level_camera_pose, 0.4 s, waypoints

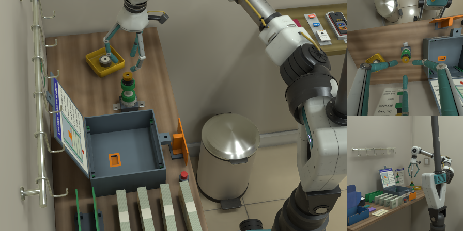R -94 1076 1101, -13 99 2, -44 -3 -90, 49, tips 0 -31 199, 27 15 199, -27 16 199. Base. Camera 1276, 3 77 64, 100 -4 0
R476769525487599502456497410049t500500500i500500500m500500500 B500500500

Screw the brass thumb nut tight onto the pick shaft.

R476761525468595506457491410050
